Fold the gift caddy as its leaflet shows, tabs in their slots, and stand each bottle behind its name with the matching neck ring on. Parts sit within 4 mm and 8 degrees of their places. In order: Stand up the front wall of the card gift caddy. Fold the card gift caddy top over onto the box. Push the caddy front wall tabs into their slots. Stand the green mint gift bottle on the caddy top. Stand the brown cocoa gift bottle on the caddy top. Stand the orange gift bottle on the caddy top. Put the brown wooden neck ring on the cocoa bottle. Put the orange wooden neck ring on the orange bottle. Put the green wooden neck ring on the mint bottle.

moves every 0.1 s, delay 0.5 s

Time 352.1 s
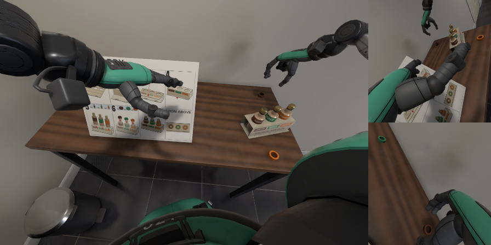C553 R598581371500600497453503588052t515513625i524581626m506581625r490540566l479539560e620541269 L479562308511599509423514438082t616456545i527357597m503361616r493373614l483461555e383540251

R503547503502505500500
R501540499501503500500
R500531498501502500500
R500519499
R500508500
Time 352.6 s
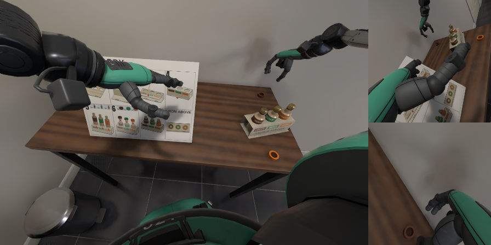C553 R608590389500600499465500594052t515513625i524581626m506581625r490540566l479539560e611520286 L479562308511599509423514438082t616456545i527357597m503361616r493373614l483461555e383540251

hold
hold
R503509498
R505517497
R505522497e496507504
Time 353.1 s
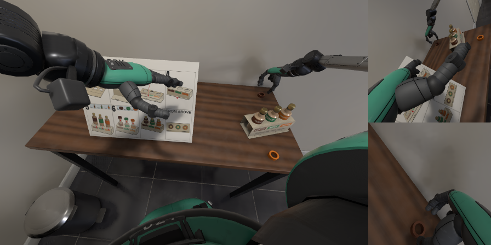C553 R608608389499600501470499595052t515513625i524581626m506581625r490540566l479539560e609526291 L479562308511599509423514438082t616456545i527357597m503361616r493373614l483461555e383540251

R503519498e493502509
R501515499e492500509
R500508500e494499506
R500504499e497499503
hold
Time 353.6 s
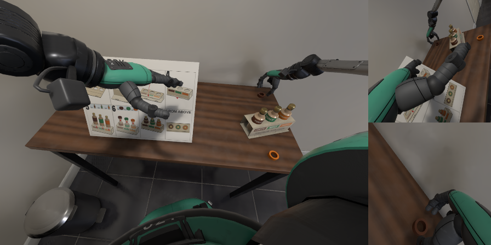C553 R609611389499600501470499595052t515513625i524581626m506581625r490540566l479539560e609528291 L479562309511599509423514438082t616456545i527357597m503361616r493373614l483461555e383540251

hold
hold
hold
Rt499499499i500500499
R500500500t500505500i500494500m500495500
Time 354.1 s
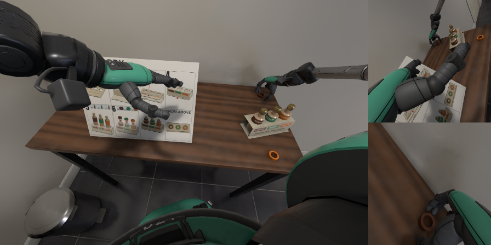C553 R610618388499600501470499595052t515514625i524581626m506581625r490540566l479539560e606528295 L479562309511599509423514438082t616456545i527357597m503361616r493373614l483461555e383540251

R500499500
Ri500495500m500495500
R500499500t500504500i500494500m500495500
Rt500504500i500493500m500495500
Rt500504500i500494500m500495500
Rt500505500i500493500m500495500
Rt499505500i500493500m500495500
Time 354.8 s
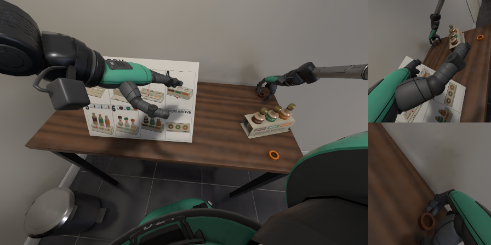C553 R610618388500600501470499595045t515517625i524576626m506577625r490540566l479539560e605528295 L479562308511599509423514438082t616456545i527357597m503361616r493373614l483461555e383540251

Rt499500500i500498500m500495500
Rt500504499i500497499m500499499
Rt501511497i499495498m500497498r500500498l500500498
Rt502517496i499493498m500496498r500500497l501500497
Rt502517496i499492498m500494498
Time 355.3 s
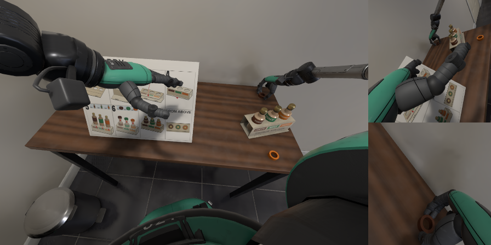C553 R610618388499600501470499595033t516522625i524568626m506570625r490540566l479539560e606528295 L479562308511599509423514438082t616456545i527357597m503361616r493373614l483461555e383540251

Rt502515497m500493498r500500497l501501497
Rr500500497
Ri498491498l500500498
Rr500500497l500500498
R500494500
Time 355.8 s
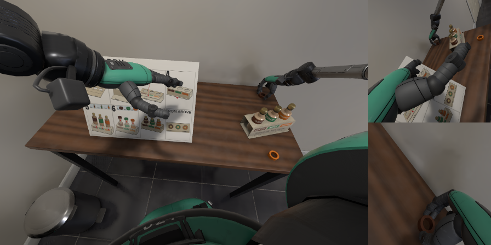C553 R610618388499600501470499595029t515523624i524566626m506568625r490540564l479539558e606528295 L479562308511599509423514438082t616456545i527357597m503361616r493373614l483461555e383540251

R500485500r500501497l500501498
R500472500501499500500e509490489
R500460499e513488484
R500451499500498500500r500501498l500501499
R500447499
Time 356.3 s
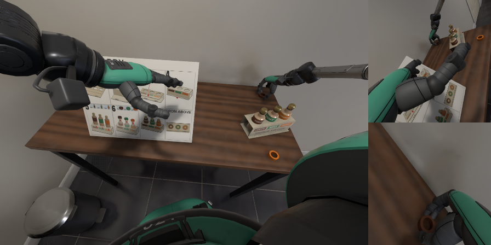C553 R610618388499600501470499595028t515523624i524566626m506568625r490540560l479539554e606528295 L479562308511599509423514438082t616456545i527357597m503361616r493373614l483461555e383540251

R499448497499497500500
R496448493500496500500m500494498r500501499l500501499e508484483
R493456487e509484480
R491470480499498500500e511490476
R488479477499497500500e513499475
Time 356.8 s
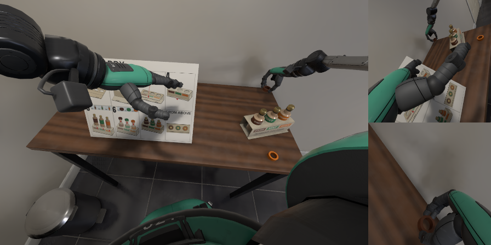C553 R610604389499600502469498595028t515523624i524566626m506568625r490541557l478541552e610523289 L479563309511599509423514438082t616456545i527357597m503361616r493373614l483461555e383541251

R486487473499497500500e512498474
R483492469499497500500e507485473
R481496464e502471472
R479500458499498500500e499467470
R477500454500497501500e497467467
